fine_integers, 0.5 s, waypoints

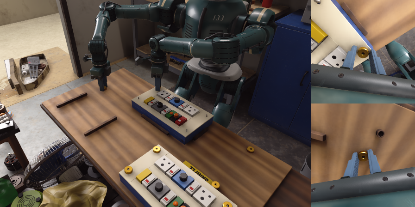R 428 -351 26, 0 0 -100, -95 -32 0, 23. L 319 -100 68, 2 1 -100, -89 -46 -2, 31. Base. Camera 1070 424 672, -64 -46 -61, -58 81 0
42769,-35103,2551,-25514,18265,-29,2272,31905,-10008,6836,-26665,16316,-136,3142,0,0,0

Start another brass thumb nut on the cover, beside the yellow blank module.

42787,-33930,7443,-27219,15607,-102,0,32457,-6304,9852,-29563,10170,-133,3811,-4,-1,0
